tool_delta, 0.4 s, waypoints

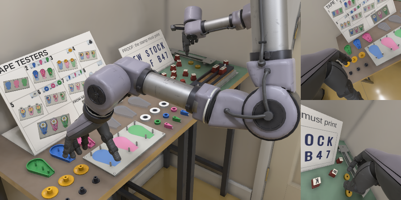R 154 619 1486, 2 100 4, 1 -4 100, 14, tips 15 26 125, 22 67 126, 5 43 74, -11 40 66, -27 38 59. L -140 541 663, 18 98 -8, 83 -19 -53, 96, tips 15 12 123, 26 -105 124, 5 -106 125, -16 -106 122, -40 -102 103. Base. Camera 708, -1 51 86, 100 2 0

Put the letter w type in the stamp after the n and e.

R529519538500497526501t500500500i501500500m500500500r500500500l500500500 L500500500500500500500 B500500500
